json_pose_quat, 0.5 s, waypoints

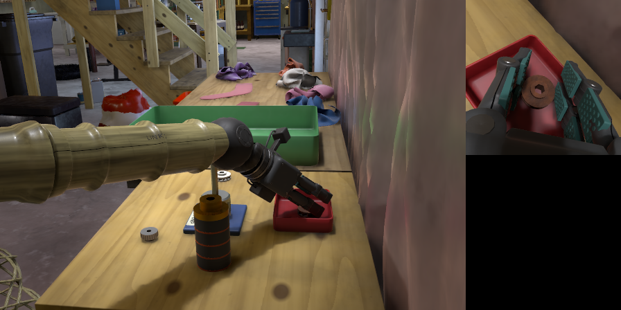R 918 -186 38, 68 39 -63, 50 -87 0, 40. Base. Camera 773 -1020 418, 0 95 -33, 100 -1 -4
{"arm": {"position": [0.918, -0.186, 0.038], "rotation": [0.111, -0.872, -0.232, -0.417], "gripper": 0.040}, "base": [0.000, 0.000, 0.000]}

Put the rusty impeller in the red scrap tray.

{"arm": {"position": [0.918, -0.186, 0.035], "rotation": [0.110, -0.873, -0.232, -0.414], "gripper": 0.050}}
